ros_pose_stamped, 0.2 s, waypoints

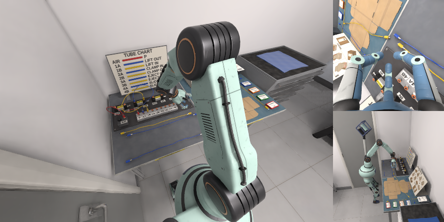R 466 -118 135, -1 -64 -76, 2 76 -64, 27, tips 0 -21 146, 18 11 146, -18 11 146. Base. Head -20 53. Camera 38 185 709, 56 -21 -80, -34 -94 0
pose: {position: {x: 0.4660, y: -0.1181, z: 0.1346}, orientation: {x: -0.009, y: -0.939, z: 0.343, w: 0.000}}
gripper: {position: 0.0267}
thumb: {thumb_x: 0.0000, thumb_y: -0.0213, thumb_z: 0.1461}
index: {index_x: 0.0185, index_y: 0.0112, index_z: 0.1463}
middle: {middle_x: -0.0182, middle_y: 0.0108, middle_z: 0.1464}
base: {forward: 0.0000, left: 0.0000, turn_left: 0.000}
head: {pan: -0.350, tilt: 0.926}

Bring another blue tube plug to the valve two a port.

pose: {position: {x: 0.4477, y: -0.1432, z: 0.0925}, orientation: {x: 0.006, y: -0.919, z: 0.394, w: -0.002}}
gripper: {position: 0.0276}
thumb: {thumb_x: 0.0000, thumb_y: -0.0210, thumb_z: 0.1458}
index: {index_x: 0.0192, index_y: 0.0111, index_z: 0.1464}
middle: {middle_x: -0.0187, middle_y: 0.0113, middle_z: 0.1462}
